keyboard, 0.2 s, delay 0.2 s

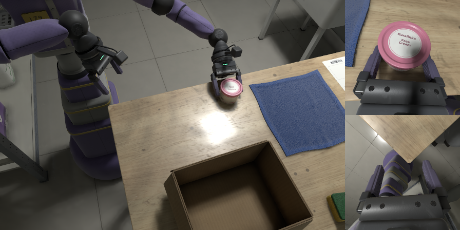R -159 574 459, 32 94 -13, -38 0 -92, 68. L 195 686 510, 19 42 -89, -98 0 -21, 68. Camera 707, 1 85 52, 100 -2 0

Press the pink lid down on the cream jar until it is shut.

L> a5 r18 w22
